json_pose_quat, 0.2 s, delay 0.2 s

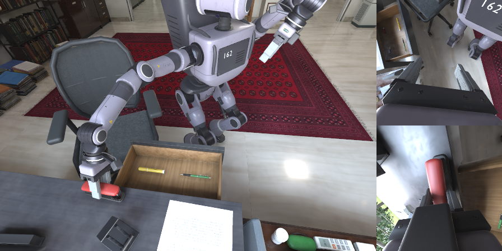R 365 -831 161, 27 -32 -91, -55 73 -42, 36. L 384 -82 402, -30 -34 -89, -34 91 -23, 83. Camera 767 -731 735, -58 39 -72, 59 81 -4
{"right": {"position": [0.365, -0.831, 0.161], "rotation": [0.079, -0.313, 0.925, -0.198], "gripper": 0.036}, "left": {"position": [0.384, -0.082, 0.402], "rotation": [0.176, 0.150, -0.962, 0.147], "gripper": 0.083}}

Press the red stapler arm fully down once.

{"right": {"position": [0.365, -0.819, 0.175], "rotation": [0.081, -0.319, 0.923, -0.197], "gripper": 0.000}, "left": {"position": [0.382, -0.088, 0.395], "rotation": [0.206, 0.171, -0.949, 0.169], "gripper": 0.080}}
